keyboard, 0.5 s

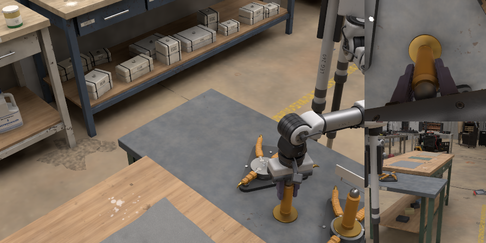R 239 932 939, 0 100 0, -98 0 -21, 31. Base. Camera 1875, -3 58 81, 100 6 0

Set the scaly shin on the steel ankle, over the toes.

> a6 r65 w28 e12 x31
